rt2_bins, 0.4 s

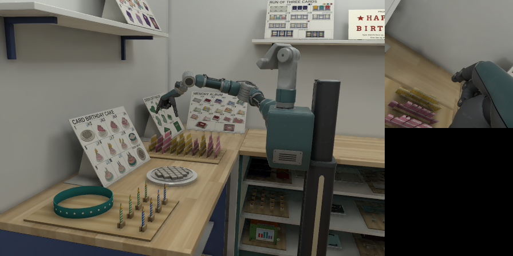R 652 -345 216, 7 0 -100, 99 -10 7, 72, tips 15 -12 123, 15 106 124, 6 43 74, -10 40 66, -21 39 60. Base. Camera 84 1333 504, 24 -95 -20, -97 -25 2

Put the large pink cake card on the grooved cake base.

0 127 129 110 128 128 128 106 128 138 129 128 118 129 128 128 128 128 128 128 128 128 128 128 128 128
